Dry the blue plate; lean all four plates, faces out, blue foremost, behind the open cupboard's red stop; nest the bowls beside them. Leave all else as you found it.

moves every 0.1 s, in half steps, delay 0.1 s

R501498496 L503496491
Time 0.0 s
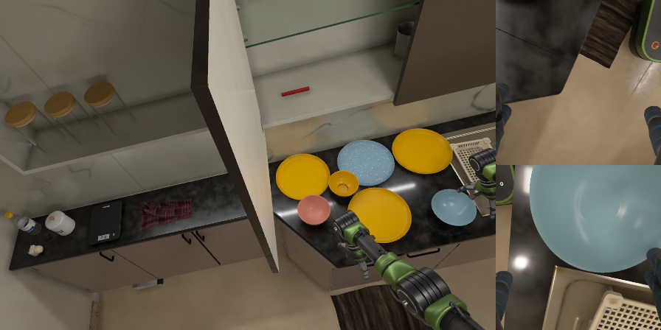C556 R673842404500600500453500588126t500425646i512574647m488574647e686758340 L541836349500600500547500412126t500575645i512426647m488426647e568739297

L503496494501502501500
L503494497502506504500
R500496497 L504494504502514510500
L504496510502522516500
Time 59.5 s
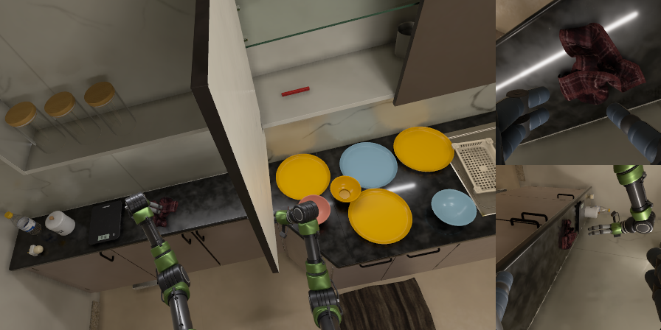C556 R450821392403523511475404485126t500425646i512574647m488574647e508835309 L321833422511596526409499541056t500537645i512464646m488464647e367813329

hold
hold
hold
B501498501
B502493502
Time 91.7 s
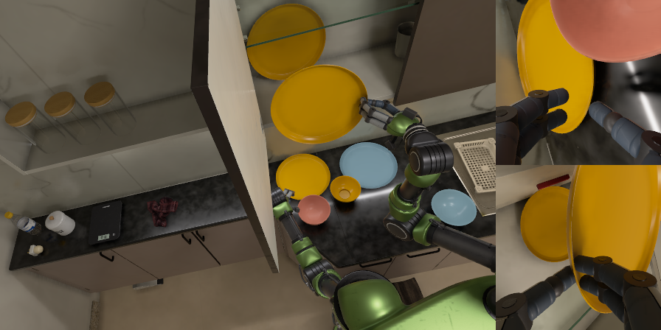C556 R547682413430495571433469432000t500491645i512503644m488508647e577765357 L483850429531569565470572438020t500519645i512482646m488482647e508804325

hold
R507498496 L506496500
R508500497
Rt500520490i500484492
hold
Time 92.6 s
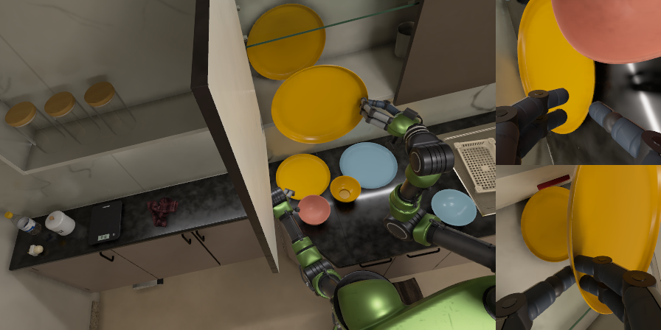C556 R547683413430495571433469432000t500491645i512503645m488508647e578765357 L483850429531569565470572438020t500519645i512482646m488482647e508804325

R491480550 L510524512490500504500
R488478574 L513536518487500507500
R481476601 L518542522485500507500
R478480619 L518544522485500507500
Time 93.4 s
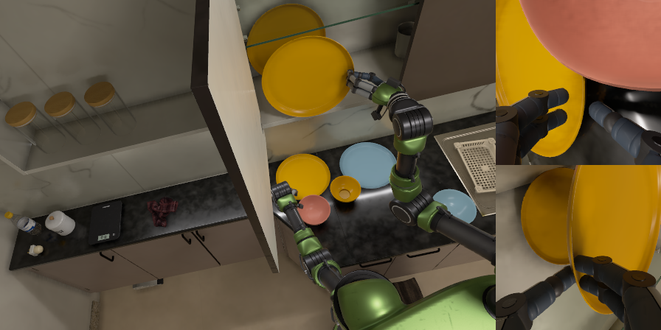C556 R541678440430496571433469432000t500491645i512503645m488508647e583757368 L486861434527578557466563430020t500519645i512482646m488482647e508799334

R479498607 L504500498
R481498595
R484498587
R484500581
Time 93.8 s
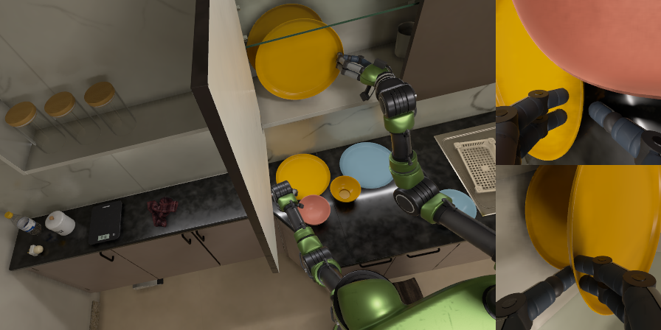C556 R536678459430496571433469432000t500491645i512504645m488507646e587750373 L486862435526579556466562429020t500519645i512482646m488482647e508799335

R485502574
R486506567
R490512551i500486493m500473482
R495520537
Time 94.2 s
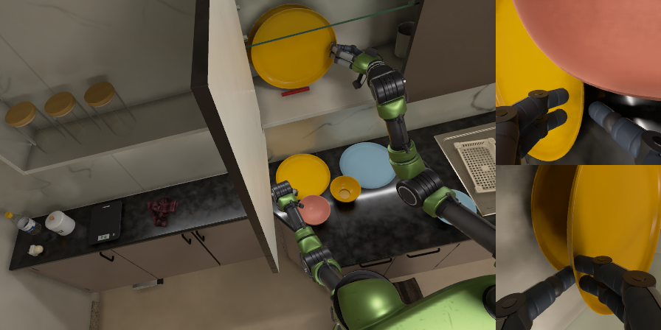C556 R533678472430495571434469432000t500491645i512504645m488507646e588744376 L486862435526579556466562429020t500519645i512482646m488482647e508799335

R499526521
R502528510
R501524501 Lt500500501
R503518497
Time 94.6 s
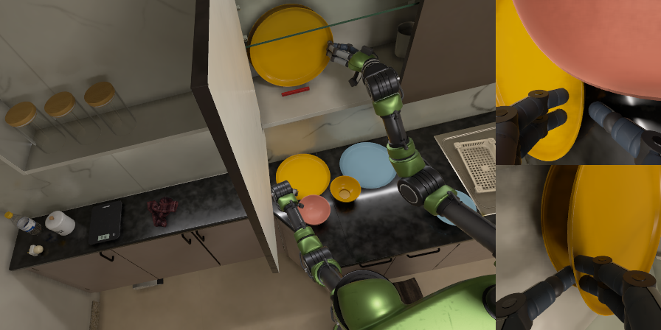C556 R532682477430495571433469432000t500491645i512504645m488507646e589744376 L486862435526579556466562429020t500519645i512482646m488482647e508799335

Lt500501501
hold
Lt500501500
hold
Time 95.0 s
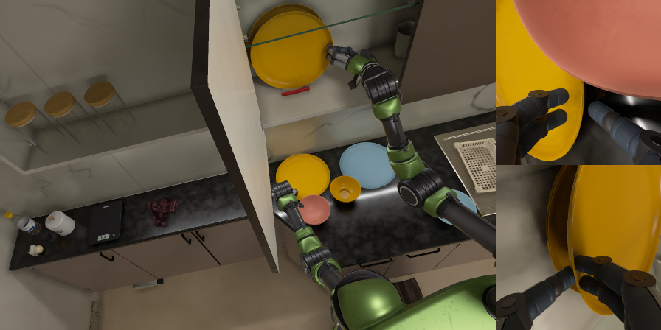C556 R532685477430495571433469432000t500491645i512504645m488507646e589746376 L486862435526579556466562429019t500518646i512482646m488482647e508799335

hold
R506498497500500500500t500511495i500493497m500485492 L501500499t500495500i500505500m500505500
Rt500500499i500499500m500499500
Rt500498500i500501500m500501500 L501502499t500495500m500505500
R506498494t500497500i500503500m500502500 L501500499500500500500t500494500i500505500m500505500
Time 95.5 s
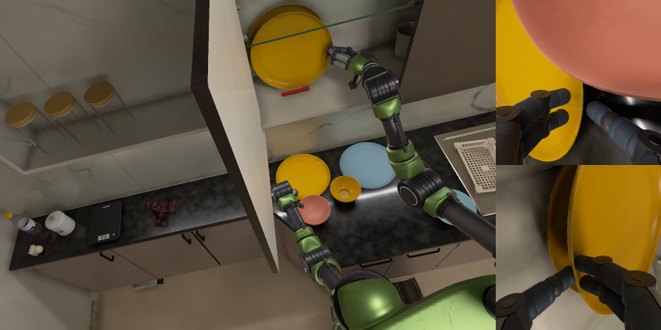C556 R532685477430496571433469432000t500490645i512504645m488508647e589746376 L486862435526579556466562429013t500515646i512485646m488485647e508799335

R510498490t500497500i500504500m500504500 L503502497t500494500i500505500m500505500
R515500481t500495500i500508500m500506500 Lt500494500i500505500m500505500
R519502471501500499500 L503500497t500499500i500505500m500505500
R515506461503498494500i500506501 Lt500498499i500501499m500501499
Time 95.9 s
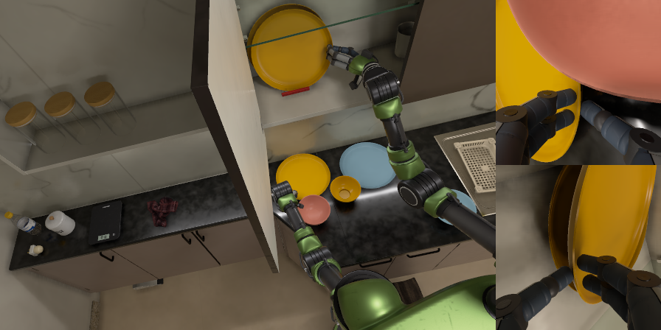C556 R532685476430495571433469432005t500487645i512507646m488511647e589747376 L486863435527579556466562429003t500510646i512490647m488490647e508799335

R486510459508494486500 L503496497504500498500t500489494i500508496m500508496
R451514464511490477500i500502501 L501490496507500496500t500479488i500515492m500515492
R407520476515488470500 L501478496515500493500t500474484i500520490m500521490
R378524483515486467500i500501500 L498466496525500488500m500520490
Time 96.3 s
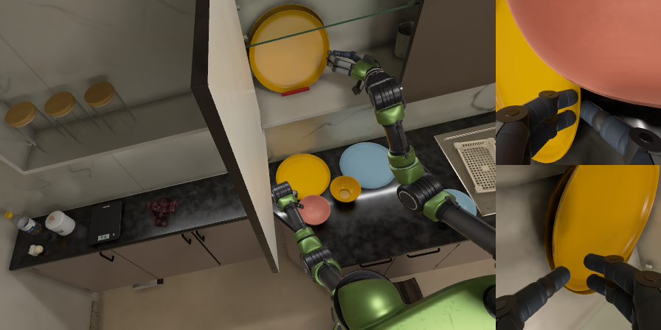C556 R532686471428498569433475430014t500483645i512514646m488515647e588751374 L486862435527577557466563430000t500508645i512491646m488491646e508799334

R367522492516488468500 L498452493535500484500t500476486
R373518500513488471500 L496436490543500480500i500520490
R397508518512492478500 L497418486545500479500t500477487
R423500537508494486500 L495410482543500480500
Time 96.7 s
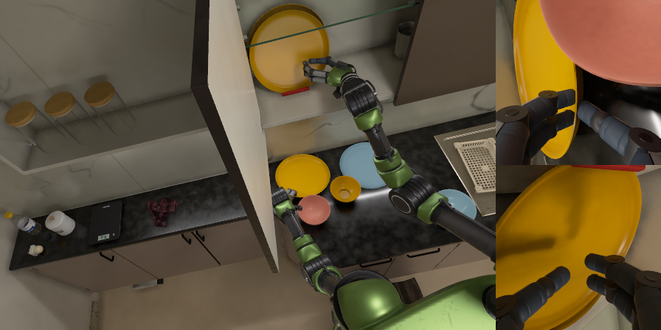C556 R511691469423506564436493424015t500483645i512515646m488515647e581746370 L486856434533565569472576442000t500506644i512491646m488491646e508804327

R452492554 L495408479536500482500t500479488i500523488m500522488
R473488560 L497418480529500487500
R487486554 L495434482520500491500
R496490545t500499501 L497452486
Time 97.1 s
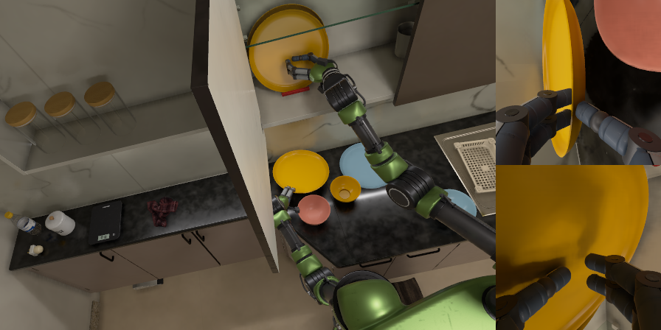C556 R499690477422508562438500422013t500485644i512515646m488515647e578732371 L485842432538546580480589459000t500505643i512489647m488490647e508808318

R498496531t500497502 L497472492506502497500
R501500520 Lt500480489i500524486m500523487
R503500508t500496502
Rt500495502
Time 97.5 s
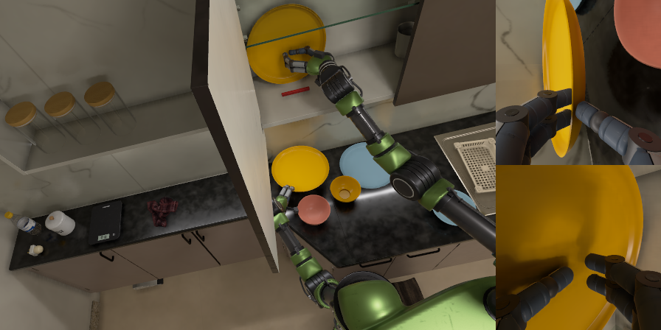C556 R498689483422508562438500422011t500487644i512515646m488515647e579722372 L484836430539541582482591463000t500505643i512489647m488490647e508808317

R506500494t500494503
R508502486t500493503
R515502464 Lt500481490i500525486
R522502439t500494501 L503498497503500500500
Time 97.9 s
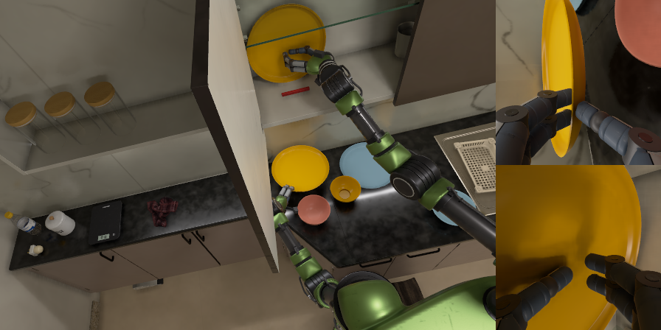C556 R498689482422508562437500422013t500485646i512515646m488515647e579722372 L484836430540541582482591463000t500505643i512489647m488490647e508808317

R534496406500500500500t500498500 L503496497
R545494377t500502499
R557492358t500503499
R565492350t500503499
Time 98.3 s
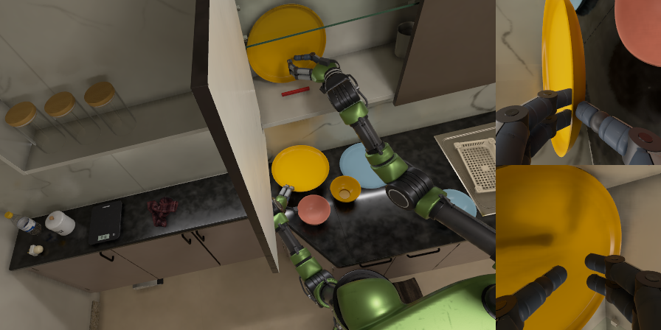C556 R502689471423509563437500422018t500480647i512515646m488515647e577739370 L484836431540541582482591463000t500505643i512489647m488490647e508808316

R577494349
R585494352
R595494353 Lt500482491m500524486
R600494357
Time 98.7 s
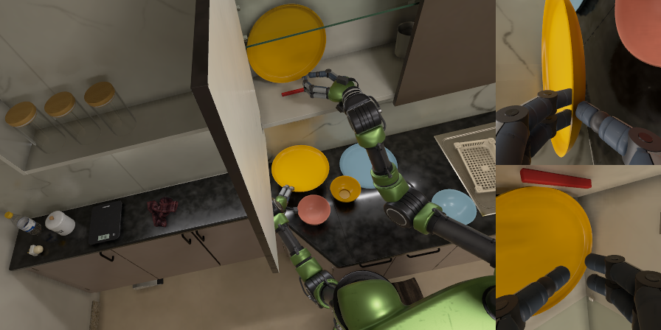C556 R512689451423508563437500422015t500483646i512515646m488515647e577756363 L484835430540541582482591464000t500505643i512489647m488490647e508808316

R597494369
R586494383
R567494409
R549496434
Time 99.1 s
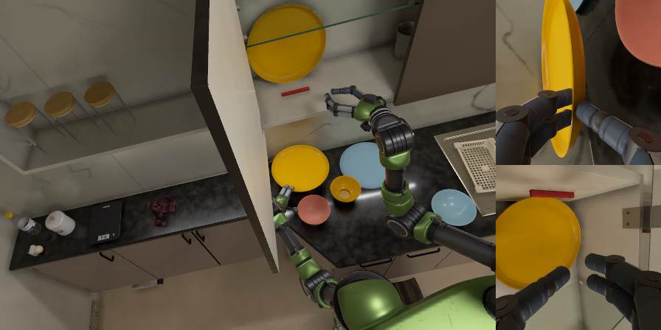C556 R528688427422508563437500422015t500483646i512515646m488515647e579765359 L484835430540541582482591464000t500505643i512489647m488490647e508808316

R530498462
Lt500482492i500526485
hold
hold
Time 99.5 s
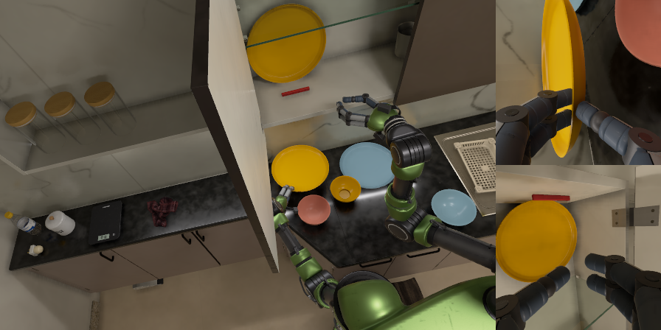C556 R534688419422508562437500422015t500483646i512515646m488515647e579767357 L484835430540541582482591464000t500506643i512489647m488490647e508808316

hold
R510508496497500500500t500498500i500503500m500503500 L511494494504498498500
R516522498496500502500 L520490491507496498500
R527546501489500503500 L539482485513492498500
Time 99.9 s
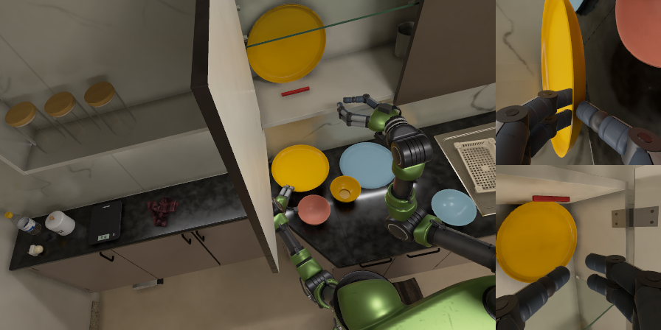C556 R534688419422509562437499422017t500482646i512516646m488516647e579767357 L485835430539540583482592464000t500506644i512490647m488490647e508808316

R538568506485502505500 L557474477517490500500
R554590513479504505500 L581466467524488498500
R568608518473506505500 L598458455528486496500
R580618526470506505500 L616452445532484492500t500483492i500526484m500525486
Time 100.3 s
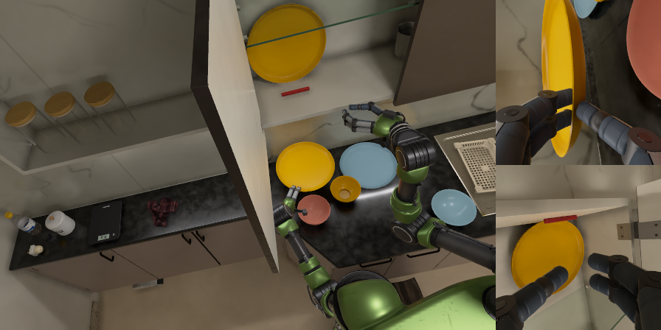C556 R540700421423513562436491423020t500481646i512518647m488518647e584773357 L493831427535532588484595471000t500506644i512490647m488490647e514812309

R590622533469508506500 L626448437534484488500
R597618543468510508500 L630444430534486485500
R603612548466512507500 L630440425532488481500
R608606555466514507500 L625434420531488479500
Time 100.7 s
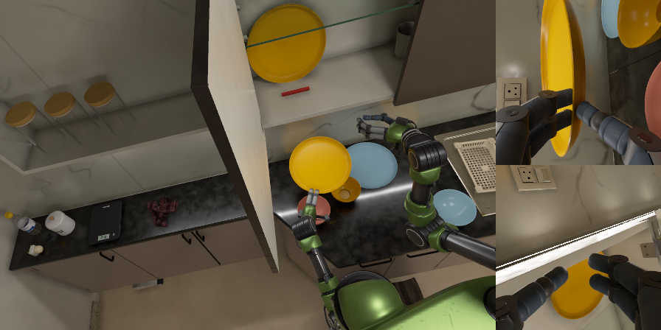C556 R552717426425520563434478428020t500481646i512518647m488518647e597784356 L510824419528517594491598485000t500506644i512490647m488490647e525816289

R610602561466514507500 L620430418532490478500
R612598565466516507500 L612424416532490478500
R613594566466516509500 L607416417535492478500
R609594565468516508500 L598406420536494479500
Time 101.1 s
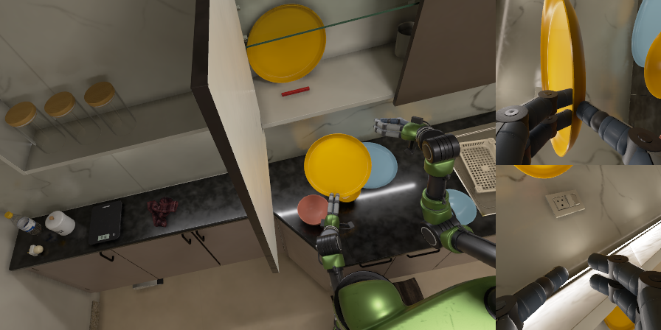C556 R569734436429529564430463439020t500481646i512518647m488518647e611791357 L530813406522499597502600501000t500506644i512490647m488490647e529815268

R602592564468516508500 L590396423539496482500
R592590560468514508500 L582386429543498483500t500484493i500527484m500525485
R582586556469512506500 L575378433546500486500
R569582549472512506500 L571372437551502487500
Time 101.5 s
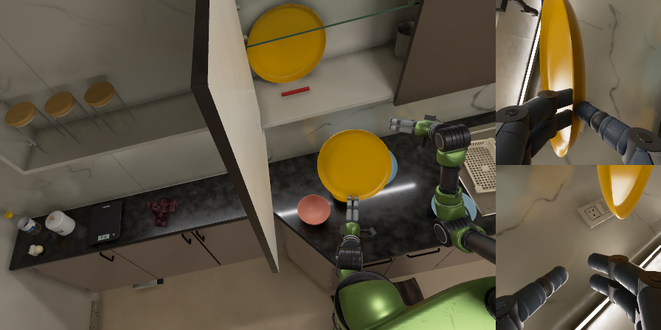C556 R588752448433538563428448455020t500481646i512518647m488518647e622793358 L546794393517474595513596524000t500506644i512490647m488491647e523811253

R558578544475510506500 L568370440551506487500
R548576537475508506500 L568370440552508489500
R540574533476508505500 L568368440551512487500
R535576530476508505500 L569370439551514487500
